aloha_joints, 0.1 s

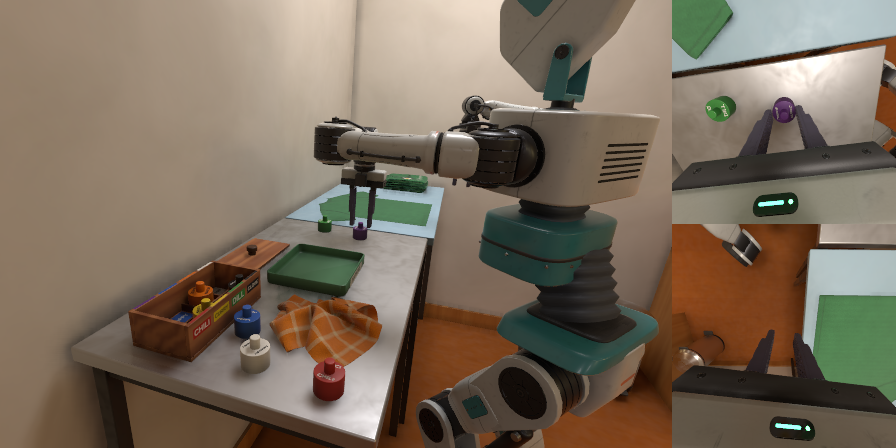R joints 102 45 -89 96 -80 98 -71, 476 -226 157, 0 0 -100, 84 54 0, 35. L joints 90 35 -92 89 -90 88 4, 510 176 53, 0 0 -100, -76 -65 0, 44. Torso joints 295. Base. Camera -367 820 396, 80 -51 -31, -52 -85 4
[1.574, 0.617, -1.600, 1.546, -1.568, 1.543, 0.067, 0.34, 1.786, 0.785, -1.560, 1.677, -1.401, 1.719, -1.236, 0.28, 0.295, 0.000, 0.000, 0.000]

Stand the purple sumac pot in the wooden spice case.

[1.571, 0.616, -1.602, 1.544, -1.570, 1.541, 0.065, 0.03, 1.788, 0.784, -1.559, 1.676, -1.399, 1.721, -1.237, 0.28, 0.294, 0.000, 0.000, 0.000]
